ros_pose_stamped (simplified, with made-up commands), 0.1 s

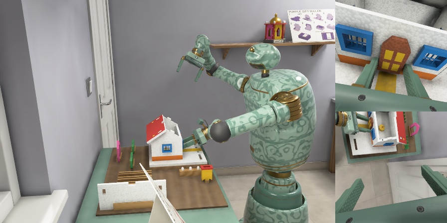R 467 -242 1200, 47 29 -83, 86 8 51, 110. L 528 -6 873, 92 0 -40, 0 -100 0, 48. Base. Camera 701 1462 1479, -6 -96 -28, -100 8 -3
right_pose: {position: {x: 0.4670, y: -0.2421, z: 1.2005}, orientation: {x: 0.622, y: 0.728, z: 0.275, w: 0.085}}
right_gripper: {position: 0.1100}
left_pose: {position: {x: 0.5280, y: -0.0058, z: 0.8732}, orientation: {x: 0.836, y: 0.002, z: 0.549, w: 0.001}}
left_gripper: {position: 0.0483}
base: {forward: 0.0000, left: 0.0000, turn_left: 0.000}

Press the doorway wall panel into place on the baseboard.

right_pose: {position: {x: 0.4668, y: -0.2421, z: 1.2006}, orientation: {x: 0.622, y: 0.728, z: 0.275, w: 0.085}}
left_pose: {position: {x: 0.5302, y: -0.0059, z: 0.8735}, orientation: {x: 0.836, y: 0.002, z: 0.549, w: 0.003}}
